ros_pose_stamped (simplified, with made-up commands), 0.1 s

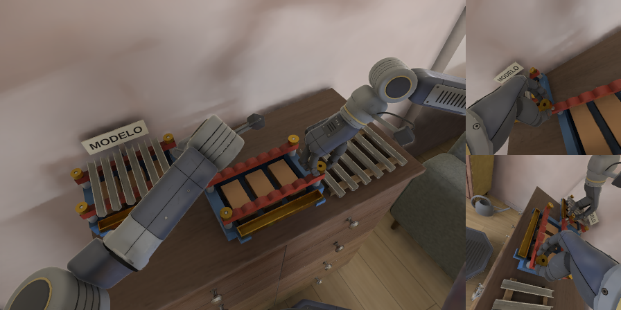R 364 -127 1034, 1 -2 -100, 28 96 -1, 19, tips 15 28 125, 24 60 125, 6 63 125, -10 43 56, -22 42 51. L 504 103 1050, 1 0 -100, -100 -5 -1, 20, tips 15 -29 124, 24 -63 125, 6 -64 125, -10 -42 56, -22 -42 51. Base. Camera 115 224 1588, 56 -28 -78, -53 -85 -7
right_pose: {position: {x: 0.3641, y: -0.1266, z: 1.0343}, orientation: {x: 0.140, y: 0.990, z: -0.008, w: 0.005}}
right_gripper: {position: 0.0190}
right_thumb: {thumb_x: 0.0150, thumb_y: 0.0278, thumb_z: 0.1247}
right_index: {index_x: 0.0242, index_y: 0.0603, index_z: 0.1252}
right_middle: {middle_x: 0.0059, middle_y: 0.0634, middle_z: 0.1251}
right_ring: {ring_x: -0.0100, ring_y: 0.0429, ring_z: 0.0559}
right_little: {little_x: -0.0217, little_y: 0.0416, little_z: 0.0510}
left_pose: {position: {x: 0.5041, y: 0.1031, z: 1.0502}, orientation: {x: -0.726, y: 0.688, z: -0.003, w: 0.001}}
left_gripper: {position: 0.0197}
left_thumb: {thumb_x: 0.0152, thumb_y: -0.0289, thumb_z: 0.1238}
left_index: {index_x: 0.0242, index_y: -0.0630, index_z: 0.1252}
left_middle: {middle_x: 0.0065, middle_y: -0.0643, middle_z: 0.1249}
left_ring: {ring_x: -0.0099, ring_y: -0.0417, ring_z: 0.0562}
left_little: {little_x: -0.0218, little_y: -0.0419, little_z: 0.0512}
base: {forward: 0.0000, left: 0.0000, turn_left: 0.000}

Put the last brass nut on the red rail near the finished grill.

right_pose: {position: {x: 0.3642, y: -0.1266, z: 1.0340}, orientation: {x: 0.140, y: 0.990, z: -0.007, w: 0.004}}
right_gripper: {position: 0.0036}
right_thumb: {thumb_x: 0.0136, thumb_y: 0.0398, thumb_z: 0.1220}
right_index: {index_x: 0.0229, index_y: 0.0566, index_z: 0.1242}
right_middle: {middle_x: 0.0057, middle_y: 0.0547, middle_z: 0.1214}
right_ring: {ring_x: -0.0101, ring_y: 0.0432, ring_z: 0.0556}
right_little: {little_x: -0.0213, little_y: 0.0415, little_z: 0.0510}
left_pose: {position: {x: 0.5021, y: 0.1052, z: 1.0468}, orientation: {x: -0.731, y: 0.683, z: 0.000, w: 0.000}}
left_gripper: {position: 0.0050}
left_thumb: {thumb_x: 0.0163, thumb_y: -0.0440, thumb_z: 0.1197}
left_index: {index_x: 0.0229, index_y: -0.0561, index_z: 0.1232}
left_middle: {middle_x: 0.0062, middle_y: -0.0564, middle_z: 0.1219}
left_ring: {ring_x: -0.0104, ring_y: -0.0414, ring_z: 0.0567}
left_little: {little_x: -0.0215, little_y: -0.0421, little_z: 0.0509}
base: {forward: 0.0000, left: 0.0002, turn_left: 0.000}
